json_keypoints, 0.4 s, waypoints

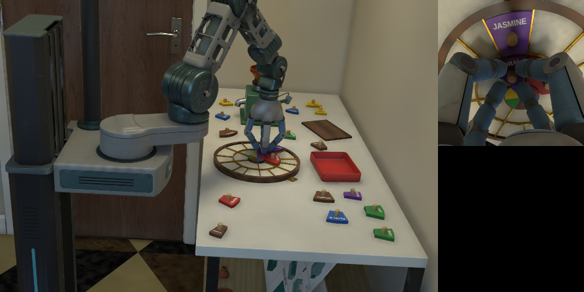R 451 298 44, 0 0 -100, -3 -100 0, 24, tips 0 -20 157, 21 0 157, 0 22 157, -21 0 157. Base. Camera 261 -1421 783, 3 92 -40, 100 0 6
{"arm": {"points": [451.6, 298.4, 163.7, 452.0, 320.1, 43.6, 450.7, 276.4, 43.7], "thumb": [0.0, -20.3, 157.1], "index": [21.0, 0.0, 157.4], "middle": [0.0, 22.4, 157.5], "ring": [-20.9, 0.0, 157.4]}, "base": [0.0, 0.0, 0.000]}

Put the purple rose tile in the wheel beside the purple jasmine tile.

{"arm": {"points": [483.2, 266.6, 204.8, 486.0, 287.8, 84.8, 480.3, 245.3, 84.8], "thumb": [0.0, -21.2, 157.0], "index": [22.3, 0.0, 157.3], "middle": [0.0, 21.4, 157.5], "ring": [-21.3, 0.0, 157.4]}}
